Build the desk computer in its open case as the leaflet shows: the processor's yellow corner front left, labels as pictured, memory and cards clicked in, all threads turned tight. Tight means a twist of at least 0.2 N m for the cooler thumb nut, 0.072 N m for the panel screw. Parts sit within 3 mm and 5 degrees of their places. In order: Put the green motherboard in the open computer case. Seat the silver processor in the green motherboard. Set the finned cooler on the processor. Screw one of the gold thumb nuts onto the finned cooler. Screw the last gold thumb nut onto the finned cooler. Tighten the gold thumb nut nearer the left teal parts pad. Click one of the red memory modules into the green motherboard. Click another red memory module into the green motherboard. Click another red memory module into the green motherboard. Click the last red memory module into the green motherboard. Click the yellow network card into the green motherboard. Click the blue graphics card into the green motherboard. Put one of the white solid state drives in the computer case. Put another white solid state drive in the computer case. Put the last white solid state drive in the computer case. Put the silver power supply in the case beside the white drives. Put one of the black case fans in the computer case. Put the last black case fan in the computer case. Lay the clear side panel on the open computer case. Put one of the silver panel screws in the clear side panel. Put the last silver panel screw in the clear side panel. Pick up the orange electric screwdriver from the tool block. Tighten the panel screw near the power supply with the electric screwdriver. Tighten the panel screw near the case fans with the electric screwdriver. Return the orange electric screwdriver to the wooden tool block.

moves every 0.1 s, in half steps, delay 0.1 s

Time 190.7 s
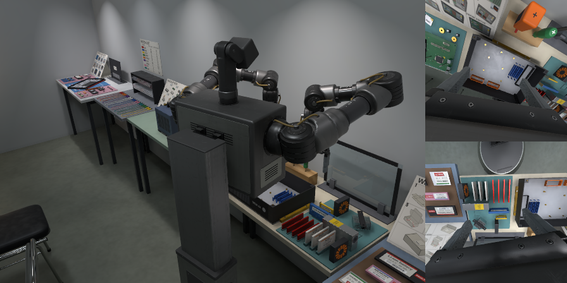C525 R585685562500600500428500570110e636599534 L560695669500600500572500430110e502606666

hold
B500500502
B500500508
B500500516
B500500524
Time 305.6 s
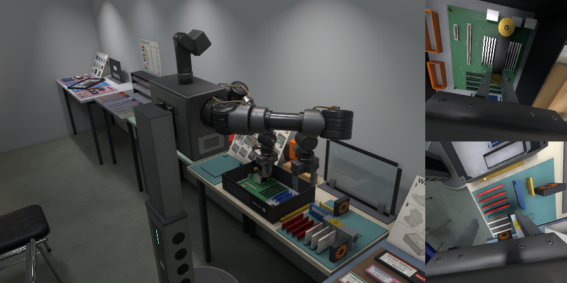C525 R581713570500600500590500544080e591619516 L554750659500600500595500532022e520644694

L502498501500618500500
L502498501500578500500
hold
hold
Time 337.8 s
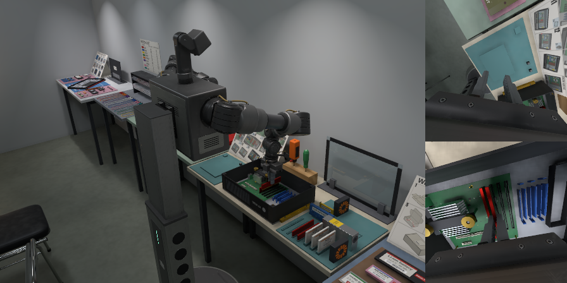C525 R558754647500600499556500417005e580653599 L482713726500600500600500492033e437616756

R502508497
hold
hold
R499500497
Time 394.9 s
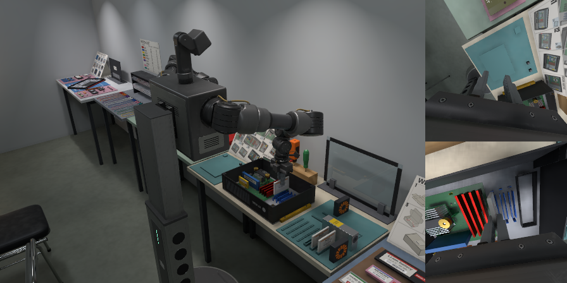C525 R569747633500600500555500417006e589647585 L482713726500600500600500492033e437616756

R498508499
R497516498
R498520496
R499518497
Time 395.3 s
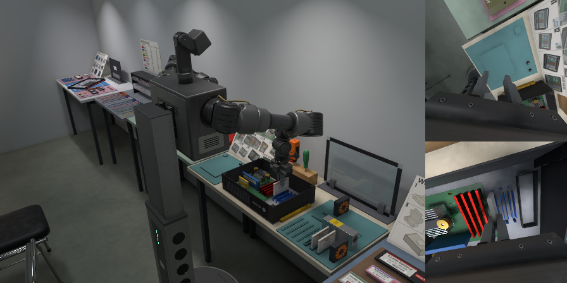C525 R568749633500600500555500417006e588648585 L482713726500600500600500492033e437616756

R501514498
R500510500
hold
hold
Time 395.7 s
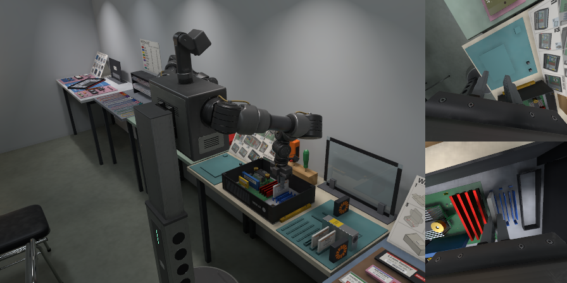C525 R568752632500600500556500417006e588650585 L482713726500600500600500492033e437616756

hold
R500510500
R500518500
R500520500
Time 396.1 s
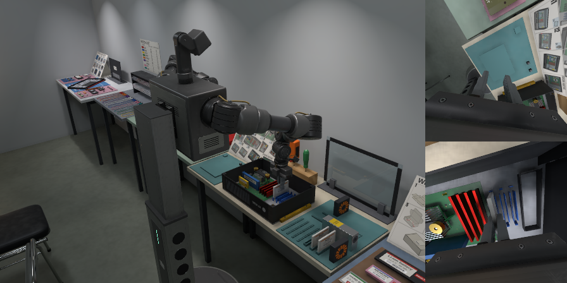C525 R568754632500600500555500417006e587652585 L482713726500600500600500492033e437616756

R503512499
R501506498
hold
hold
hold
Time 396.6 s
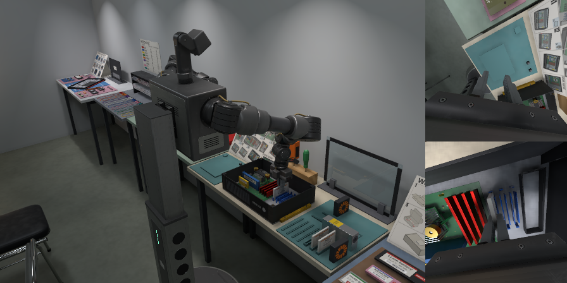C525 R568755632500600500556500417006e587653585 L482713726500600500600500492033e437616756

hold
R500502500500500500510
R500502500500500500507
hold
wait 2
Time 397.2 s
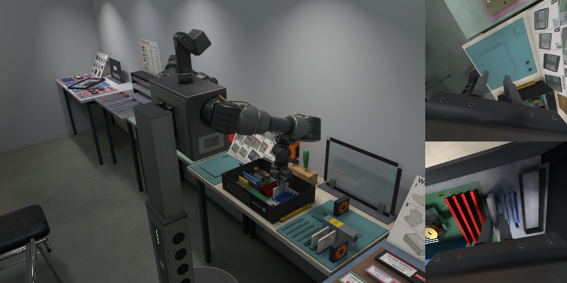C525 R568756632500600500556500417013e587653585 L482713726500600500600500492033e437616756

hold
R500482500
R500462500
R501434498
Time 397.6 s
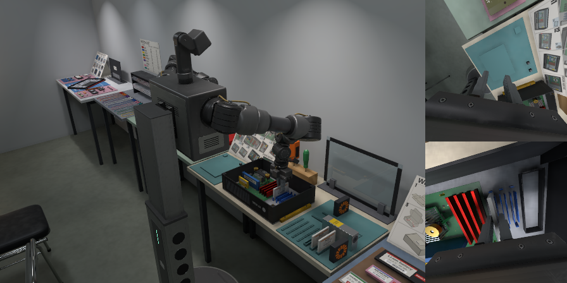C525 R568753632500600500556500417013e587652585 L482713726500600500600500492033e437616756

R504418491500500500503
R513422456e531440453
R522442416e534452420
R531460381e534460388
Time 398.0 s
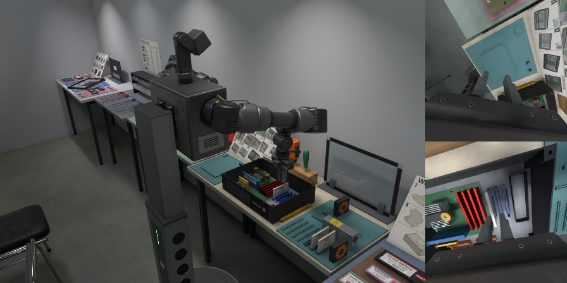C525 R570737624501600500556500417016e593640575 L482713726500600500600500492033e437616756

R536472367
R537482361
R536492363
R537502361
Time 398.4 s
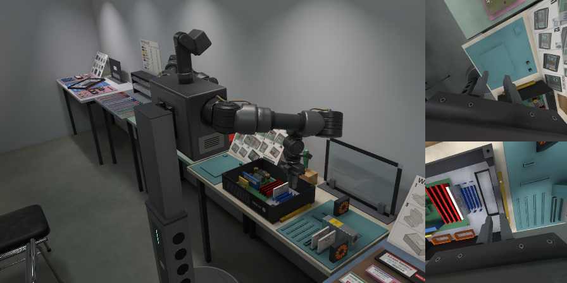C525 R577733601500600500556500417016e597636555 L482713726500600500600500492033e437616756

R537508361
R534512362e468488364
R536514360
R537514361
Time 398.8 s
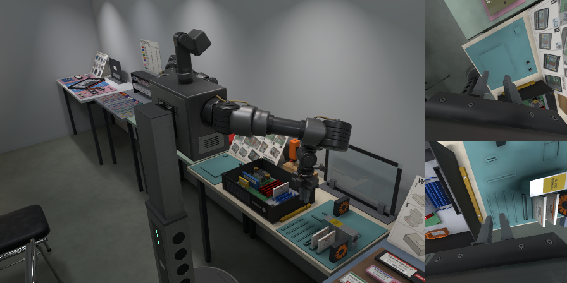C525 R586735569500600500556500417016e591633518 L482713726500600500600500492033e437616756

R537516366
R532522377
R527530395
R518534437
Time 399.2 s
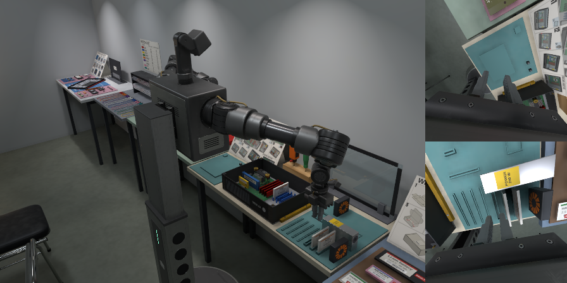C525 R592739546500600500556500417016e583632501 L482713726500600500600500492033e437616756

R509534475
R503522499
hold
R499500502
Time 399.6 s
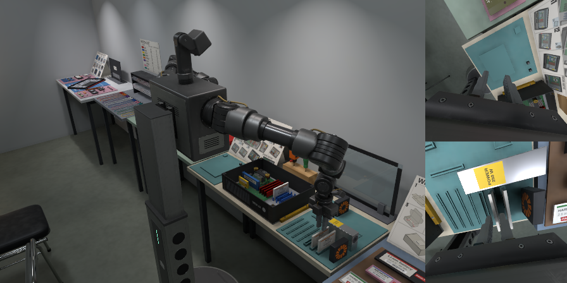C525 R593745541500600500556500417016e580634497 L482713726500600500600500492033e437616756

hold
hold
R497524501e508506513
R496546502500498500500
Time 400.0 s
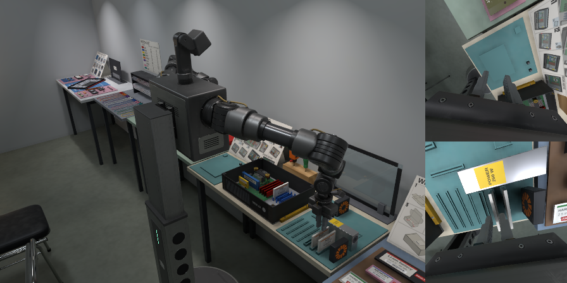C525 R593746541500600500556500417016e580635498 L482713726500600500600500492033e437616756

R498550503
R500536500
R498524499
R498514499
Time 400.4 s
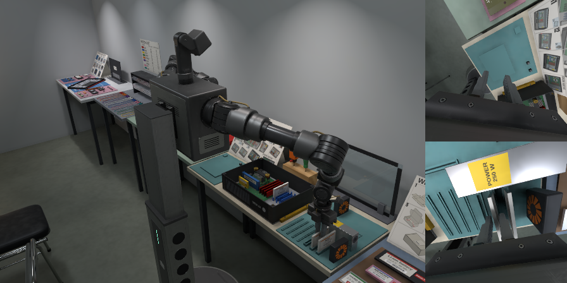C525 R593754541500600500556500417016e582639501 L482713726500600500600500492033e437616756

hold
hold
hold
R500500500500500500484
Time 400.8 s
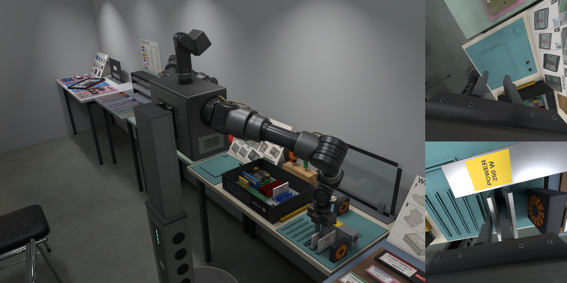C525 R593755541500600500556500417016e582639501 L482713726500600500600500492033e437616756

hold
hold
hold
hold
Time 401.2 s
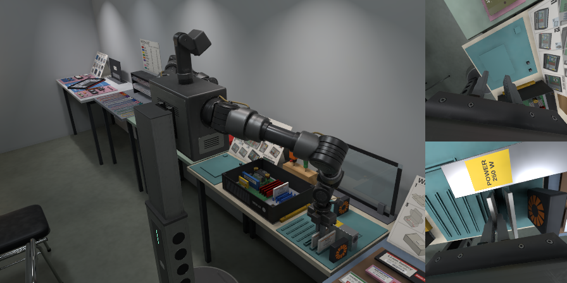C525 R593755541500600500556500417006e582639501 L482713726500600500600500492033e437616756

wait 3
R500464500
R500426500
R500406500
R497404501
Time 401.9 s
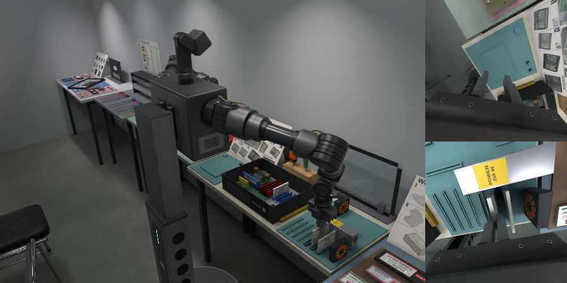C525 R593744541500600500556500417006e580633496 L482713726500600500600500492033e437616756

R500406500
R500414500
R500446500
R500478500
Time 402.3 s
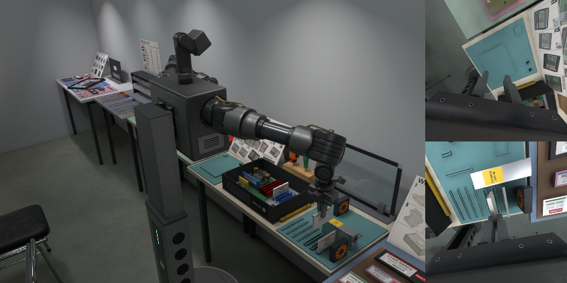C525 R593728541500600500556500417006e576628492 L482713726500600500600500492033e437616756

hold
hold
R494500523
R488500550e530496534
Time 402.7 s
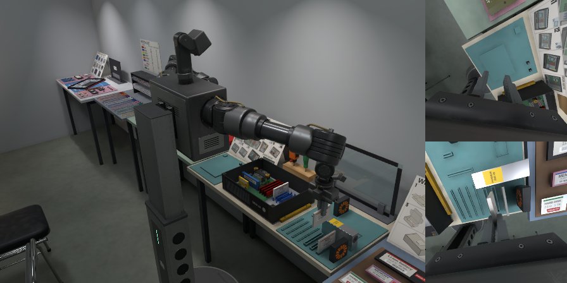C525 R593727541500600500556500417006e576627491 L482713726500600500600500492033e437616756

R480498588e552500570
R473498616e564504595
R468500635e568512625
R466500638e562512638
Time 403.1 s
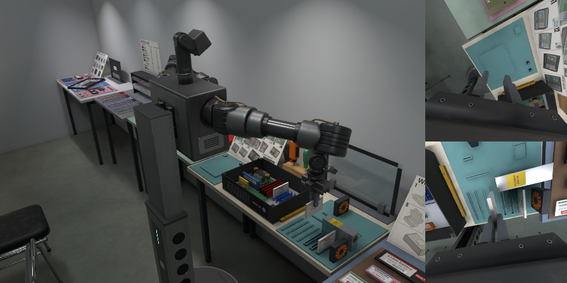C525 R588727560500600500556500417006e585628504 L482713726500600500600500492033e437616756

R467500636e552512643
R467500636e540510645
R467504632e527512643
R467512632e514518644
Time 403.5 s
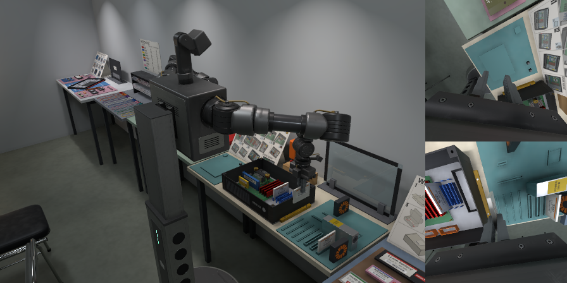C525 R581727588500600500556500417006e596630533 L482713726500600500600500492033e437616756

R469536626e501534640
R471558620
R472570614
R473572605501502498500
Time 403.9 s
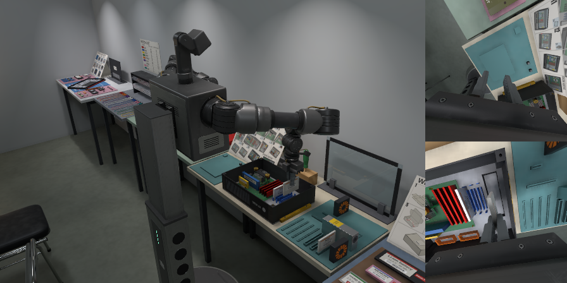C525 R574737616500600499556500417006e595639567 L482713726500600500600500492033e437616756

R481560579
R489540545
R498520518
hold
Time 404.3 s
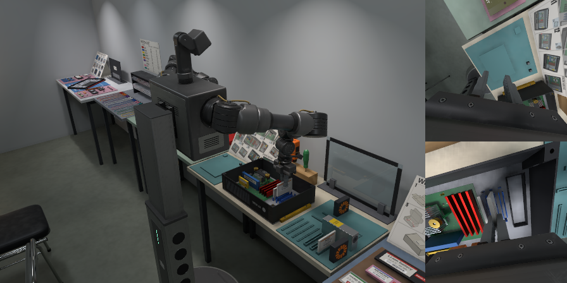C525 R571747628500600499556499417006e591647579 L482713726500600500600500492033e437616756

hold
hold
hold
R498508499
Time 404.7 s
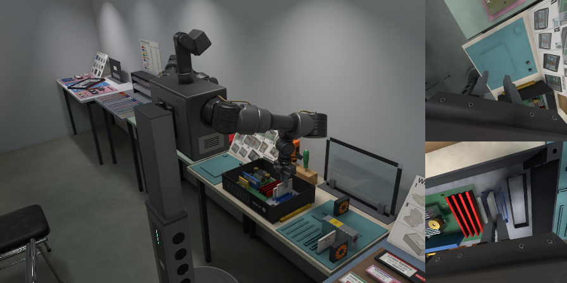C525 R572747627500600500556500417006e591647579 L482713726500600500600500492033e437616756

R498516499
R499522497
R501520498
R500514500
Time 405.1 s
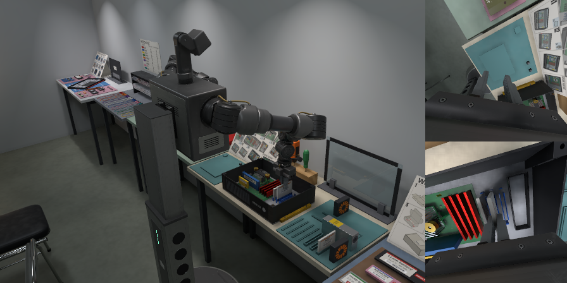C525 R571751627500600500556500417006e590649579 L482713726500600500600500492033e437616756

R500508500
R500504500
hold
hold
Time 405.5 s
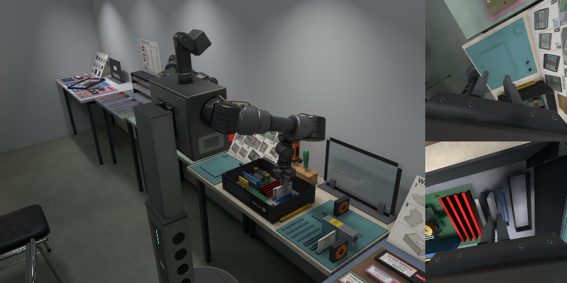C525 R571752627500600500556500417006e590650579 L482713726500600500600500492033e437616756

hold
R500510500
R500518500
R500520500
R502512501
